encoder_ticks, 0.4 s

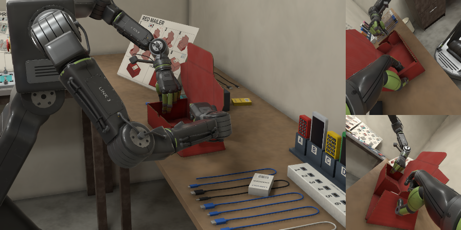R joints 27 34 -38 83 118 -59 -85, 445 -62 871, 5 64 -77, 6 77 64, 29, tips 17 14 108, 17 72 108, 7 43 74, -10 40 66, -22 39 60. L joints 83 53 -114 97 -60 39 114, 422 188 844, -1 1 -100, -4 100 1, 3, tips 16 -37 123, 21 -55 123, 8 -55 122, -10 -43 56, -22 -42 51. Torso joints 457. Base. Camera -49 -1480 1471, 27 90 -35, 96 -29 -1
2356,2437,1610,2997,3394,1373,1086,29,17,14,108,17,72,108,7,43,74,-10,40,66,-22,39,60,2995,2653,753,3148,1366,2494,3340,3,16,-37,123,21,-55,123,8,-55,122,-10,-43,56,-22,-42,51,457,0,0,2048

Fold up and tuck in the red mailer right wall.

2389,2518,1622,3031,3417,1335,1137,34,15,12,108,16,79,109,7,43,74,-10,40,66,-21,39,59,2987,2651,753,3145,1368,2490,3336,0,20,-72,104,20,-41,116,5,-42,114,-10,-43,56,-22,-41,52,457,0,0,2048
